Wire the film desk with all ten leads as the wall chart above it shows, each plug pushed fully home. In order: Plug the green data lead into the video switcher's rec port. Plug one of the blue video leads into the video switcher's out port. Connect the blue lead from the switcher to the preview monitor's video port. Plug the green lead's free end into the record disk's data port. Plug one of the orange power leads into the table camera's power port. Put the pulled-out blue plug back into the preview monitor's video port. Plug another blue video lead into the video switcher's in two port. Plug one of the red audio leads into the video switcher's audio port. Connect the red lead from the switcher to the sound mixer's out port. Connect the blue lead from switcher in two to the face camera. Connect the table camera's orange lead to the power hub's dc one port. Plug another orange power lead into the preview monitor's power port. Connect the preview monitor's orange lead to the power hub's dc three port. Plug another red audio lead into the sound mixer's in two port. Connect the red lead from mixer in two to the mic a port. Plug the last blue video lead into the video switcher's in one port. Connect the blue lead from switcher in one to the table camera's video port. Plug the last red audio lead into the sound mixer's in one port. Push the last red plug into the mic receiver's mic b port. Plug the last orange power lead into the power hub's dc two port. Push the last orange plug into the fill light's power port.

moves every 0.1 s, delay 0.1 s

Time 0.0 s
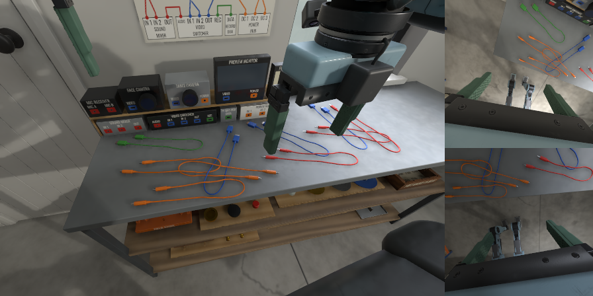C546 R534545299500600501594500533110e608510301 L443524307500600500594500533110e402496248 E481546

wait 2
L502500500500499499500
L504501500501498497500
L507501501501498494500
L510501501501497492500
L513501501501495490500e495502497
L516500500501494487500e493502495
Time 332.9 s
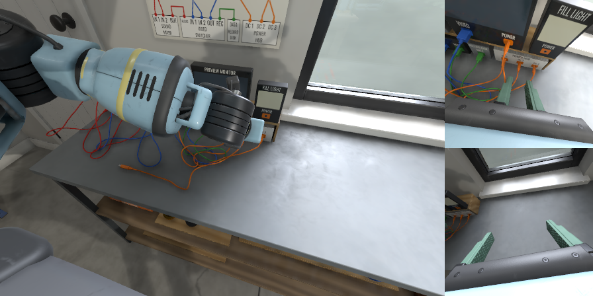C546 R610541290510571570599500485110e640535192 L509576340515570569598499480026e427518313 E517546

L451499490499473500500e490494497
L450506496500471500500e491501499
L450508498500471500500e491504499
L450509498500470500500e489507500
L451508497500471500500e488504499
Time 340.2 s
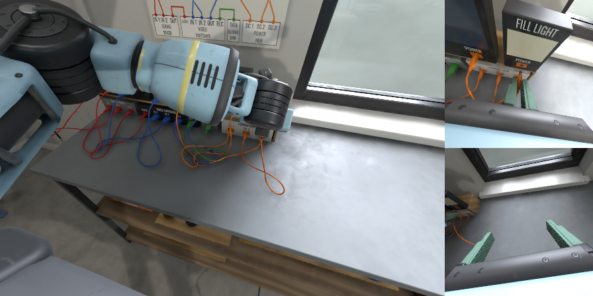C546 R610541289510571570599500485110e640535192 L532580355521571568596500471009e447519313 E517546

L500498504499500501500
L501498505
L502499505
L502500505
L502500505
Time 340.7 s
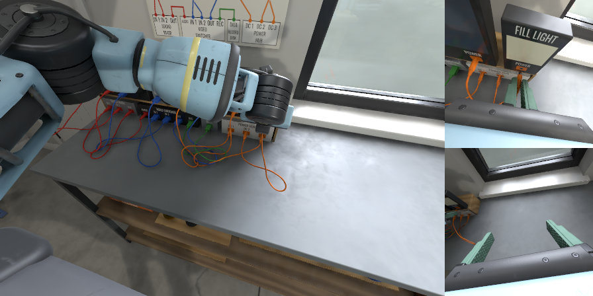C546 R610541289510571570599500485110e640535192 L533579357520571567596500471009e448519313 E517546

L501500505
L501500505
L501500505
L501500506
L502500507
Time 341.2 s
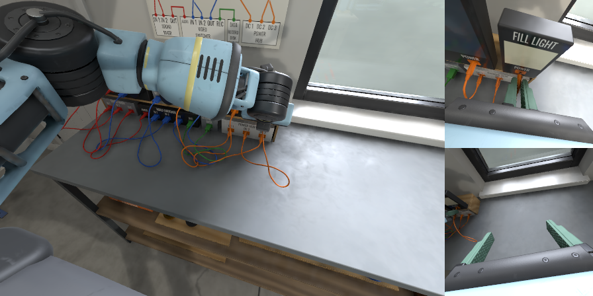C546 R610541290510571570599500485110e640535192 L534579359520572567596500471009e449520313 E517546

L502500509
L502500510
L502500511
L503500512
L503499511
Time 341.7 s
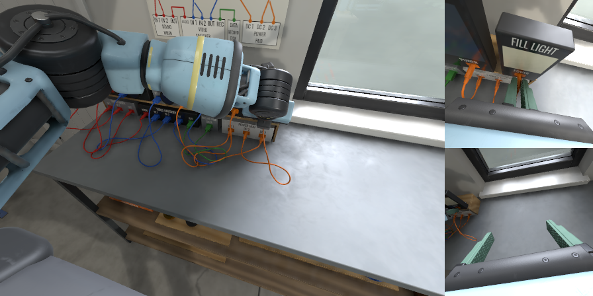C546 R610541290510571570599500485110e640536192 L534579361519573566596500471009e450521313 E517546

hold
L500500502501500499500
hold
hold
hold
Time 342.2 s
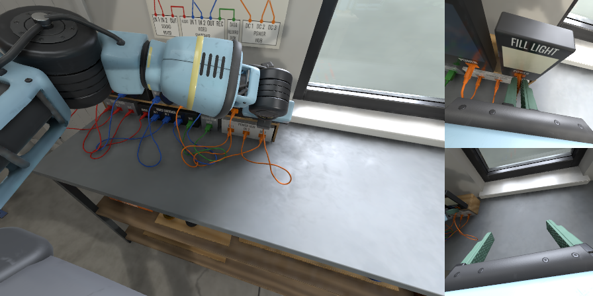C546 R610541290510571570599500485110e640535192 L534579360520573566596500471009e449521313 E517546

L501500502501500500500
hold
L500500500500500500500
hold
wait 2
L500500500500500500510
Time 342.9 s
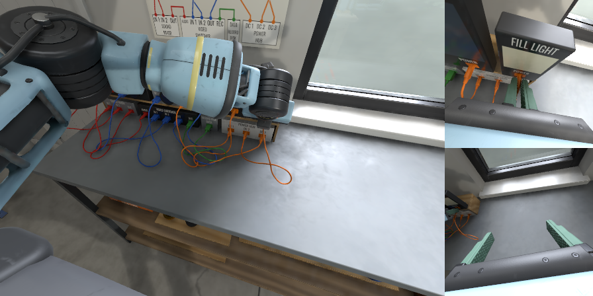C546 R610541289510571570599500485110e640535192 L534579360520573566596500471009e449521313 E517546

L500500500500500500509
hold
hold
L499497498
L495487490502500500500
L488477482
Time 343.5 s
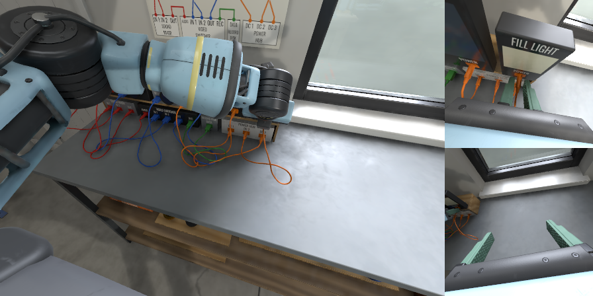C546 R610542289510571570599500485110e640535192 L533577358520572567596500471018e448519313 E517546

L476471476501501499500
L465470477500502500500e459477495
L453472482500502500500e449478492
L446477487500503500500e442485489
L442480491500503500500e436495487
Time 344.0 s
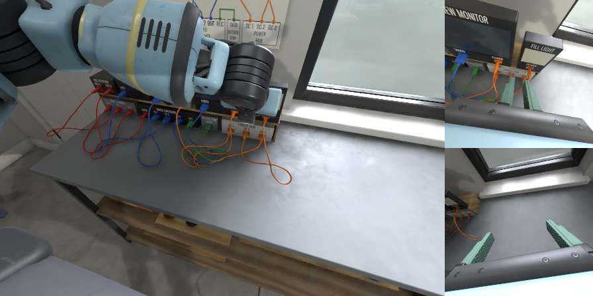C546 R610542290510571570599500485110e640535192 L513562348523571567595500468018e425509309 E517546

L441482493500503501500e434509486
L441482493500503500500e434519483
L441484494500503500500e438522478
L440483494500503500500e441523472
L441483494500503501500e443523467
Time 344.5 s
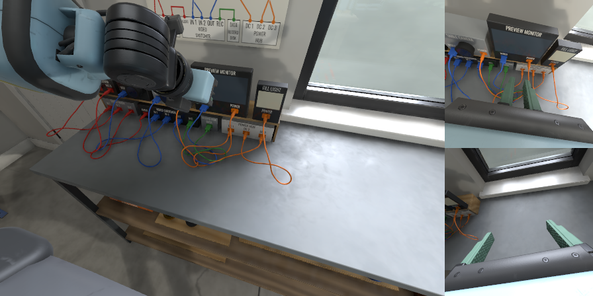C546 R610541289510571570599500485110e640535192 L482552344527570566593500462018e390518299 E517546

L441483494500503501500e449522463
L443483494500503500500e455524461
L448485494500503500500e461522461
L456488495e471513465
L465490497500501500500e480511473
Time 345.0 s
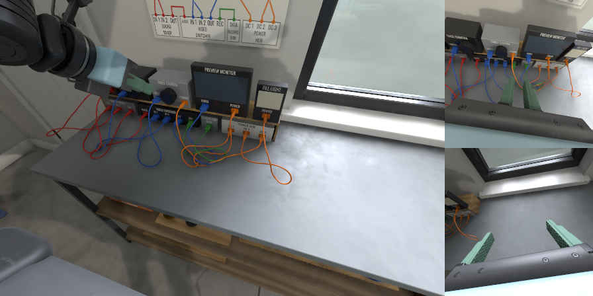C546 R610541290510571570599500485110e640535192 L455544341531570565590500457018e368528278 E517546

L476492498500501500500e486510481
L488497499e493504490
L497499500
hold
hold
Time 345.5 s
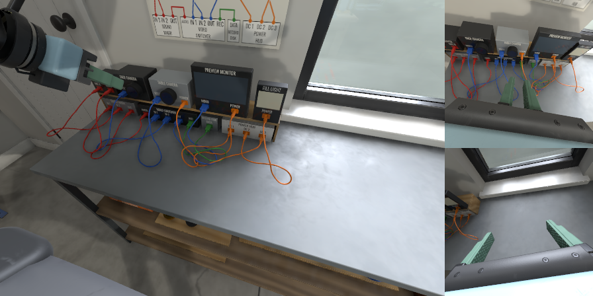C546 R610542290510571570599500485110e640536192 L446542340531570565590500456018e364531273 E517546

hold
hold
hold
hold
hold
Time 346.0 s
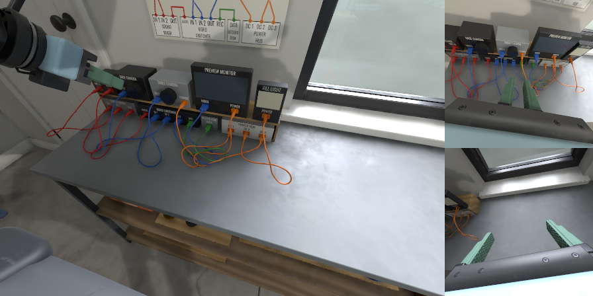C546 R610542290510571570599500485110e640535192 L446542340531570565590500456018e364531273 E517546

hold
hold
hold
hold
hold
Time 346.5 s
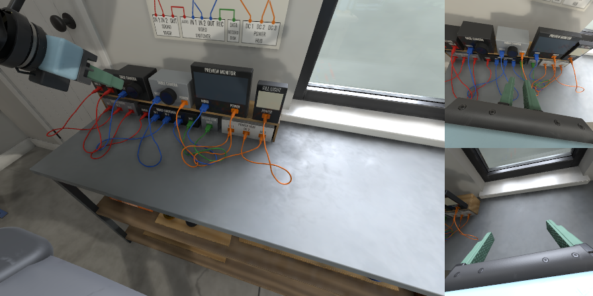C546 R610542290510571570599500485110e640535192 L446542340531570565590500456018e364531273 E517546

done
